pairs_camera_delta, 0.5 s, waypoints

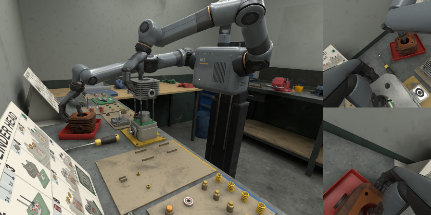R -426 50 858, 21 92 32, -96 25 -8, 44, tips 17 17 123, 26 77 124, 6 77 124, -15 77 121. L -109 -91 742, 17 89 42, 82 -36 44, 23, tips 17 -26 123, 25 -66 125, 6 -66 124, -14 -66 121. Base. Camera 379, 4 -95 -29

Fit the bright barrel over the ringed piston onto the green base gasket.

R: position x=+1 y=-1 z=+0 grip=-1 thumb thumb_x=+0 thumb_y=+0 thumb_z=+0 index index_x=+0 index_y=+0 index_z=+0 middle middle_x=+0 middle_y=+0 middle_z=+0 ring ring_x=+0 ring_y=+0 ring_z=+0 | L: position x=+0 y=+8 z=+4 rotation rx=+0.3 ry=+0.2 rz=-0.5 grip=-15 thumb thumb_x=+5 thumb_y=-44 thumb_z=-22 index index_x=-2 index_y=+28 index_z=-11 middle middle_x=+0 middle_y=+15 middle_z=-7 ring ring_x=+1 ring_y=+8 ring_z=-2 | base forward=+0 left=+0 turn_left=+0.0
